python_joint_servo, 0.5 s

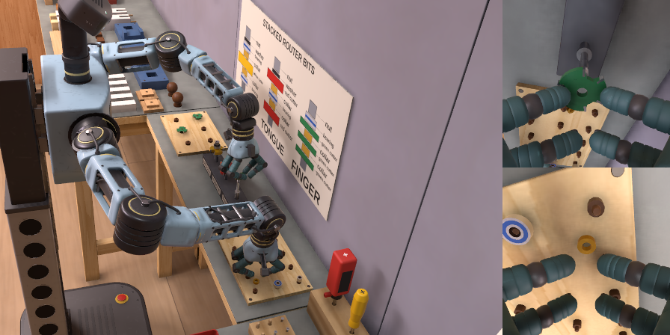R joints 105 85 -118 101 98 -72 -155, 424 -418 31, 4 17 -98, -98 20 0, 14, tips 19 -15 109, 19 15 109, -19 15 109, -19 -15 109. L joints 105 -10 -108 64 -66 69 84, 472 -148 117, 4 -17 -98, 97 26 0, 20, tips 19 17 109, 19 -19 110, -19 -10 105, -19 10 105. Torso joints 653. Base. Camera 6 -1347 1044, 31 76 -57, 94 -32 9
right.servo_j([1.835, 1.480, -2.068, 1.758, 1.715, -1.256, -2.709])
right.gripper.move(0.014)
right.move_thumb(0.019, -0.015, 0.109)
right.move_index(0.019, 0.015, 0.109)
right.move_middle(-0.019, 0.015, 0.109)
right.move_ring(-0.019, -0.015, 0.109)
left.servo_j([1.838, -0.171, -1.883, 1.116, -1.151, 1.203, 1.460])
left.gripper.move(0.020)
left.move_thumb(0.019, 0.017, 0.109)
left.move_index(0.019, -0.019, 0.110)
left.move_middle(-0.019, -0.010, 0.105)
left.move_ring(-0.019, 0.010, 0.105)
torso.move(0.653)
base.move(0.000, 0.000, 0.000)

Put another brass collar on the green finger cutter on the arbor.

right.servo_j([1.835, 1.480, -2.067, 1.766, 1.709, -1.254, -2.699])
right.move_index(0.019, 0.016, 0.109)
right.move_middle(-0.019, 0.014, 0.108)
right.move_ring(-0.019, -0.015, 0.108)
left.servo_j([1.840, -0.164, -1.883, 1.127, -1.152, 1.201, 1.463])
left.gripper.move(0.006)
left.move_thumb(0.019, 0.010, 0.105)
left.move_index(0.019, -0.009, 0.104)
left.move_middle(-0.019, -0.010, 0.104)
left.move_ring(-0.019, 0.010, 0.104)
